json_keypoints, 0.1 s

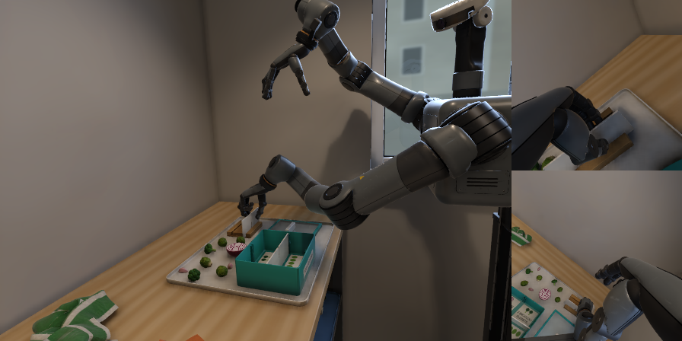R 504 51 477, 0 0 -100, 100 0 0, 96, tips 17 -13 122, 29 106 123, 6 107 125, -18 107 121. L 679 -72 59, 10 -2 -100, -99 5 -10, 20, tips 17 -28 123, 25 -65 124, 6 -65 124, -13 -40 67. Base. Camera 271 928 427, 35 -92 -19, -94 -35 -6
{"right": {"points": [503.8, 50.8, 597.1, 445.7, 50.8, 477.1, 561.7, 50.8, 477.1], "thumb": [16.8, -12.7, 121.9], "index": [29.1, 106.0, 123.5], "middle": [5.6, 107.0, 124.6], "ring": [-18.0, 106.8, 121.1]}, "left": {"points": [667.3, -70.2, 178.6, 658.7, -71.0, 57.2, 698.9, -73.0, 61.1], "thumb": [16.8, -28.2, 123.0], "index": [25.2, -65.1, 124.4], "middle": [5.6, -65.0, 124.2], "ring": [-13.1, -40.4, 66.7]}, "base": [0.0, 0.0, 0.000]}

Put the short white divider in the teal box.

{"right": {"points": [503.7, 51.0, 597.2, 445.6, 51.0, 477.2, 561.6, 51.0, 477.1]}, "left": {"points": [667.3, -70.0, 178.8, 661.7, -71.0, 57.7, 695.9, -72.7, 61.0], "thumb": [16.8, -30.8, 123.0], "index": [25.2, -61.9, 124.4], "middle": [5.6, -61.8, 124.2], "ring": [-13.2, -40.4, 66.8]}, "base": [-0.1, 0.0, 0.000]}
